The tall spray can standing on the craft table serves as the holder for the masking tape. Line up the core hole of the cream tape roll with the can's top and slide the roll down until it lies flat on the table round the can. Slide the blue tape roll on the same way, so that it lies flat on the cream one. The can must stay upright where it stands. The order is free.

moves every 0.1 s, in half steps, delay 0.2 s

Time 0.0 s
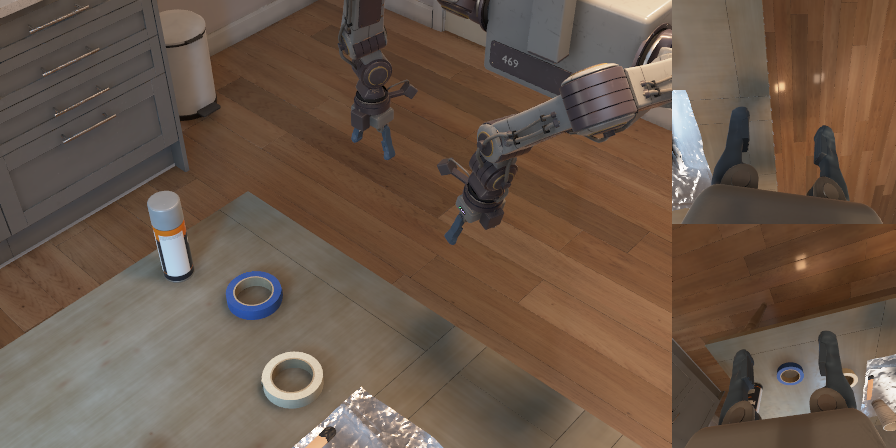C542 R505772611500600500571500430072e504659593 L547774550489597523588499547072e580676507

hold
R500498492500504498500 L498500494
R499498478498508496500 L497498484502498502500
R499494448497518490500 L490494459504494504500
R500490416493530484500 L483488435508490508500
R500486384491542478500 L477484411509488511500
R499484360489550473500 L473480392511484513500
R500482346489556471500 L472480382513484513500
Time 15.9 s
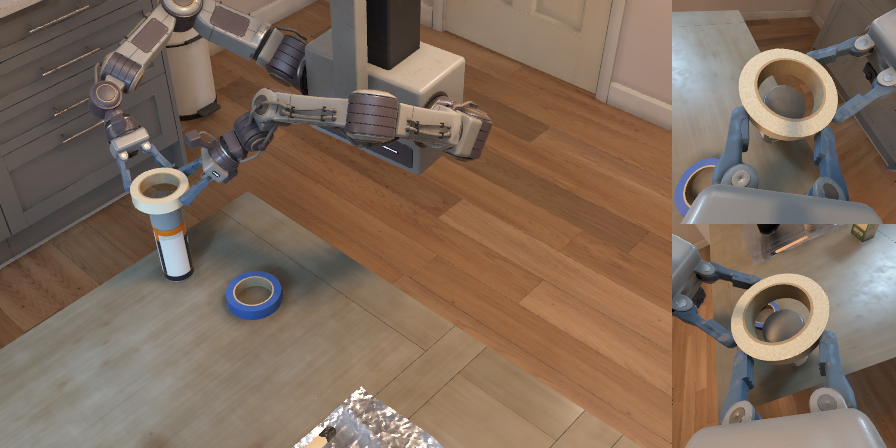C542 R395777596548559435419500441072e405730685 L411777590420559485482500598072e504725572

R514544497 L491540510
R514554495 L492552508
R514572495 L492570508
R514588495 L492586508
R514604495 L492600508502504500500
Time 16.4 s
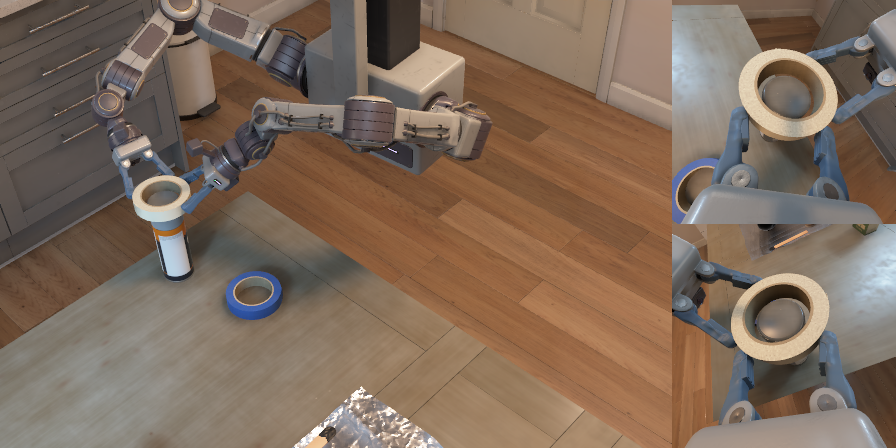C542 R395784596548559435419500441072e403733683 L411784590420559485482500598072e502729571

R514612495498494500500 L492608508e472572491
R514616495 L492612508e475582489
R514618495 L492614508e474586493
R514618495 L492616508e478590495
R514616497 L492614508e484594495
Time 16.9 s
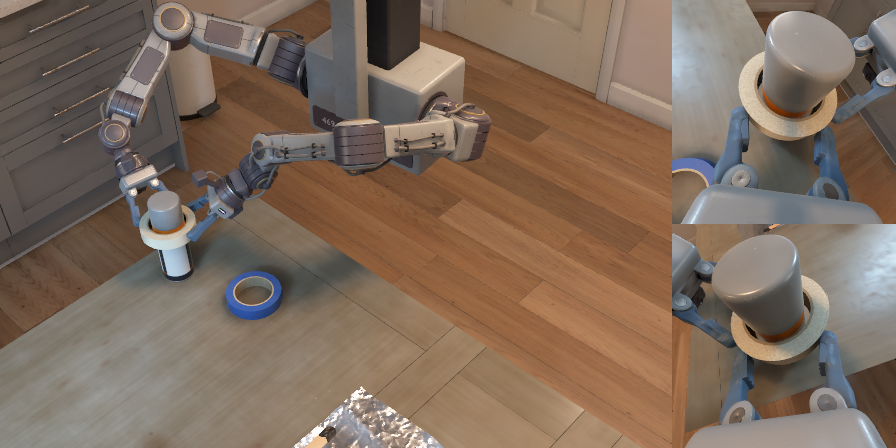C542 R395805596548559435420500441072e400742678 L411805590420559486482500598072e497743568

R514604497 L494602508e490586497
R514588497 L494588508e490572503
R512566497 L496564506e492548506
R508544496 L498544504e494528506
R500524502 L506522502
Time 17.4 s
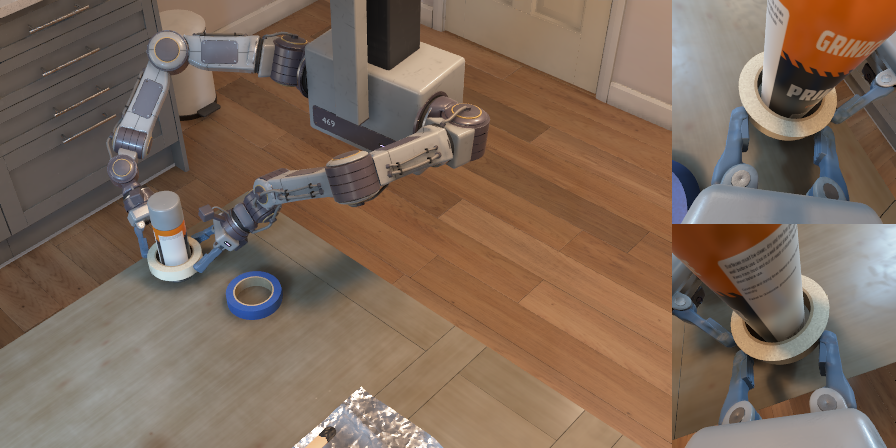C542 R395825597548559435420500441072e397754672 L411825590420559486482500598072e495758568

R492510508 L516510501
R485502513 L524502501
R483500519 L528500501
R487500515
L512500501
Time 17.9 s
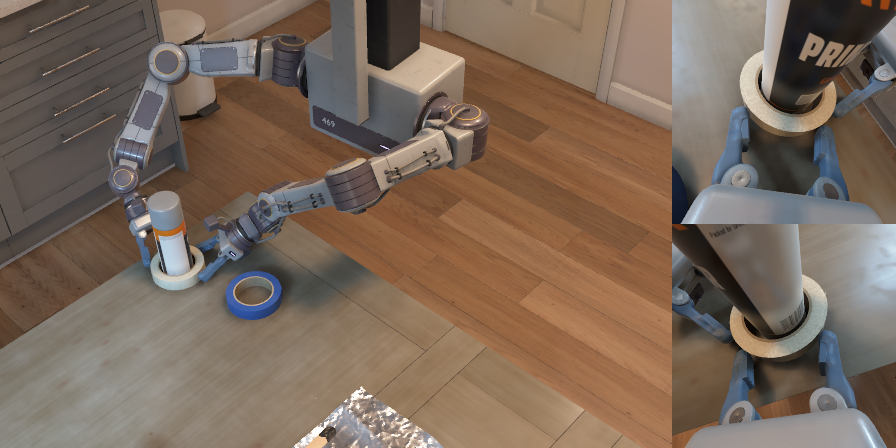C542 R394829598549558436421500439072e397756672 L413829591420559487484499599072e496759566

hold
hold
hold
hold
R499492510 L506494508
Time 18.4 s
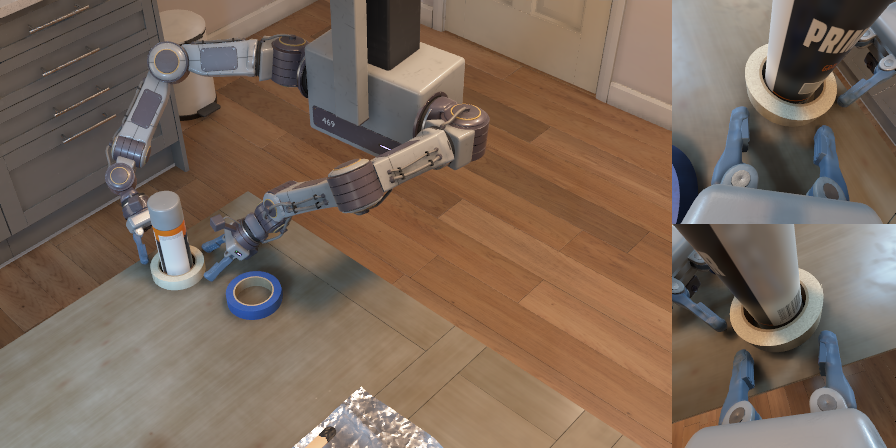C542 R393830599549558436421500439072e397756672 L416829591420559487484500599072e496759566

R501484522 L513484517
R502468544 L526468535
R505454564 L539454550
R510442581 L553444563500502500500
R518438585500502500500 L561438565500504500500
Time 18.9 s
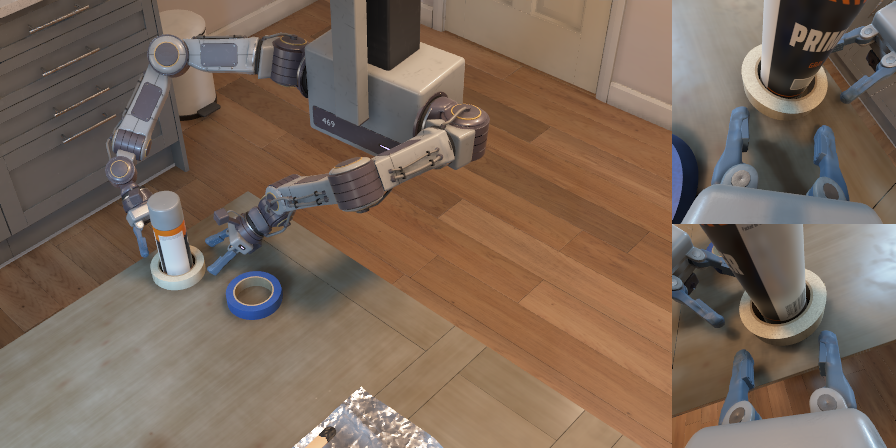C542 R393826604549558435421499439072e397754675 L418826594420559487484499599072e496757565

R530444570500504498500 L566442545498510500500e519478481
R546456546502506498500 L567454519498518500500
R564474511502510498500 L567472481498528498500
R577488484502512500500 L565488451500536498500
R586498464502514500500 L564498431500542498500
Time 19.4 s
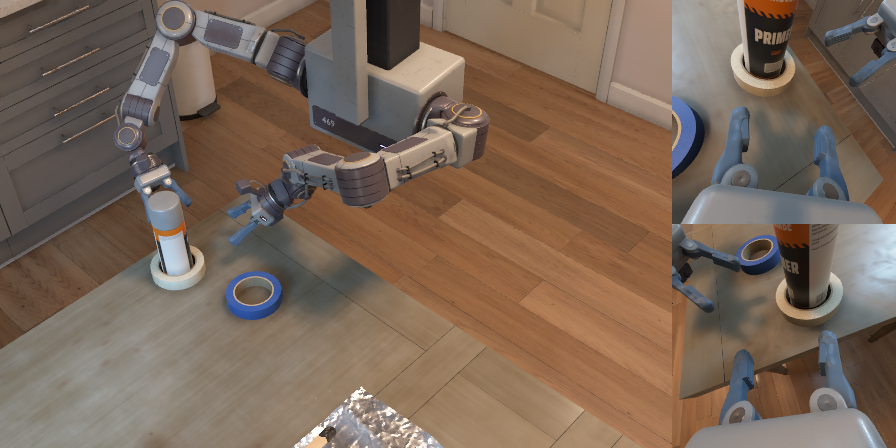C542 R399815617546559434418500442072e402742694 L432815602419559494493500600072e502751560

R591502453502516500500 L562502423502546498500
R591504447502518500500 L560502419502548500500
R591506445502518500500 L558504419502550502500
R587506440500518500500 L554504415502550502500
R586506432500518500500 L549504410500548502500
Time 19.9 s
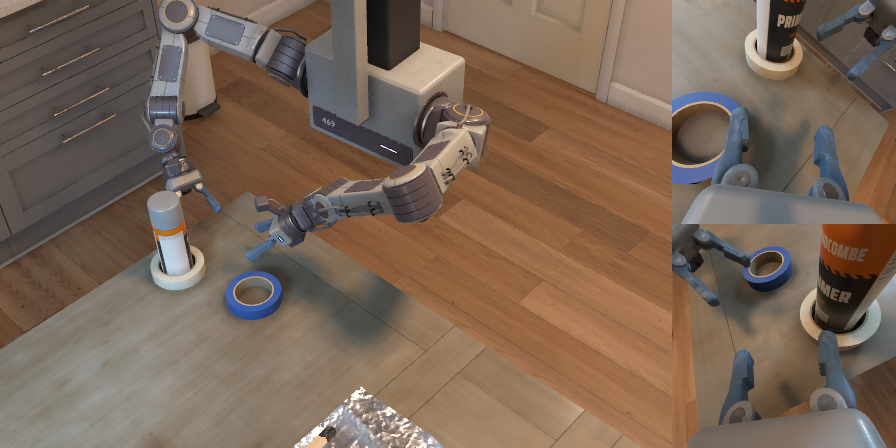C542 R416816608538560430412500452072e402741692 L444816588423561518522500597072e525748544

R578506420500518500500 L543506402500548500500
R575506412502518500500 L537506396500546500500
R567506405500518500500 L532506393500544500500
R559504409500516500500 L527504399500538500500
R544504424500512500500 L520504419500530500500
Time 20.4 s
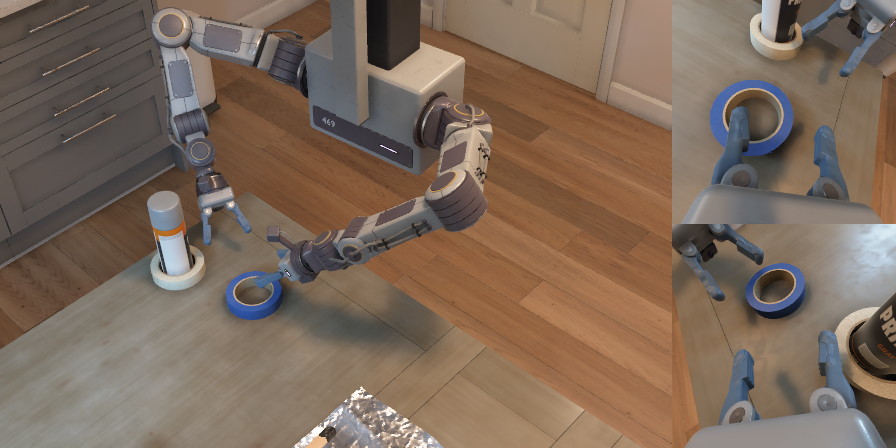C542 R432817593529561426407500463072e400741674 L452817568432560542552500585072e540748541

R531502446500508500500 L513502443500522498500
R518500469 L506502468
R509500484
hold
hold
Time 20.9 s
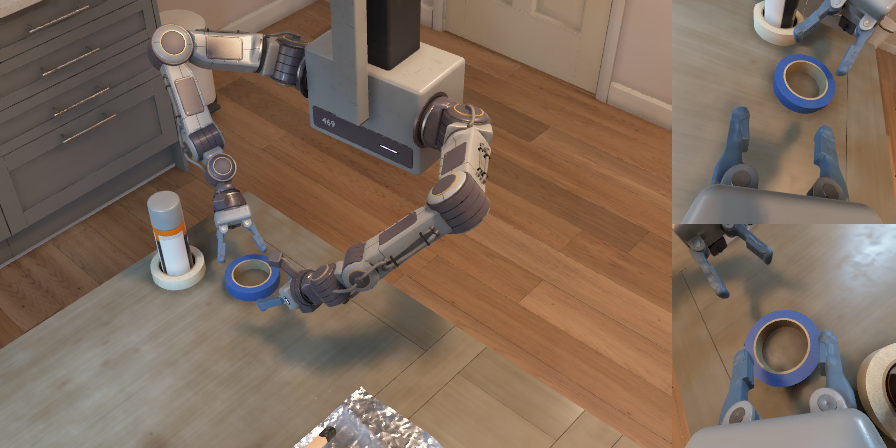C542 R438818582525561425405500469072e402741660 L455817557439561551565500576072e539749541

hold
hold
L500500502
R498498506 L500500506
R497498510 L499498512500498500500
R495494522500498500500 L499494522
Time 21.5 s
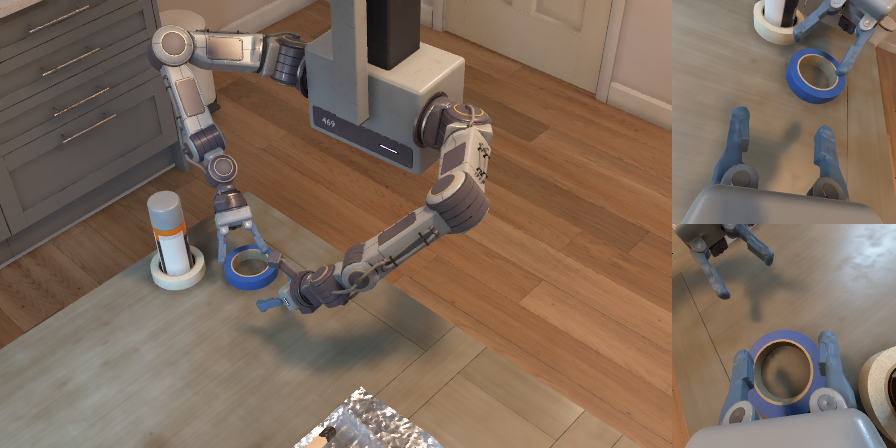C542 R438818582525561425405500469072e402741660 L455817557440561551565500576072e539749541

R492492532500496500500 L496492534500496500500
R490492544500494500500 L496492546500494500500
R487494551500492500500 L493494554500492500500
R487498555500492500500 L495496562500492500500
R487502557500492500500 L495500564500492500500
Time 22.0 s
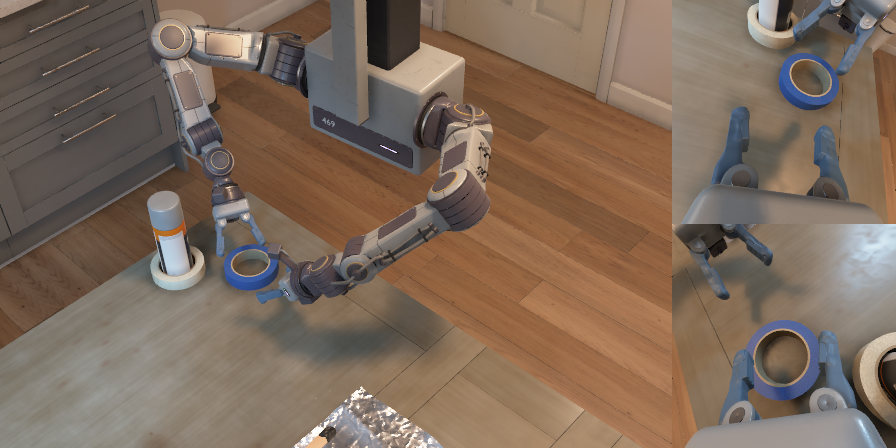C542 R437816587526561425406500467072e401740665 L454816563438561550563500578072e540748541

R489506558502492500500 L495504564500492500500
R489506554502492500500 L495506558500494500500
R492506542 L496506546500494500500
R495506528500496500500 L496504532
R497504516 L499504518
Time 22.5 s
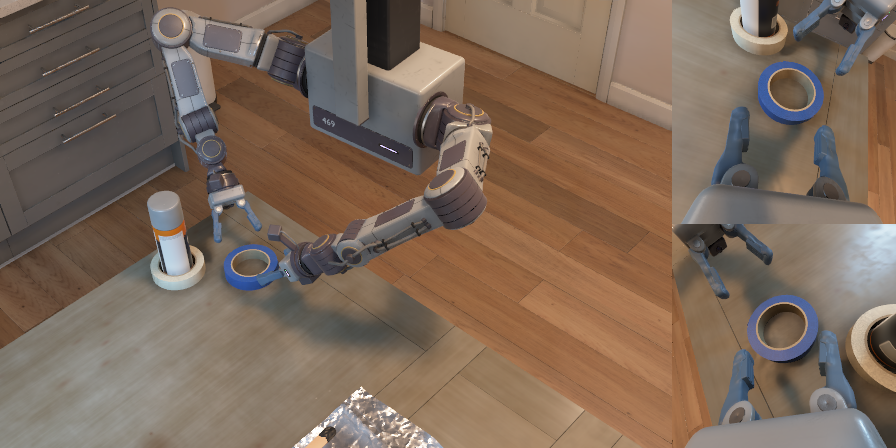C542 R434817600530562427408500461072e400741680 L453817576436561546558500581072e538747541

L500502508
hold
hold
hold
R500510498 L498510502
R502520494 L494522504
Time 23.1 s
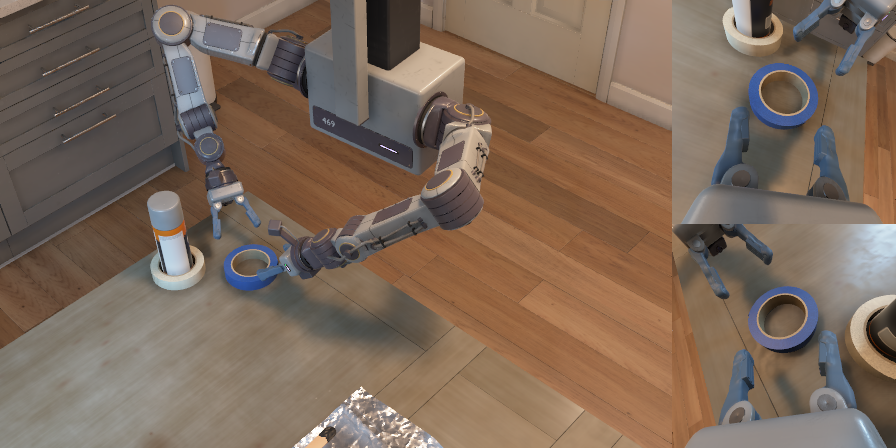C542 R434818602531561427408500460072e400741682 L453817578435561545557500582072e537747541

R505540490 L490540505
R505554484 L486554507
R505560482 L484558509
R507552480 L483552511
R509536480 L483536513
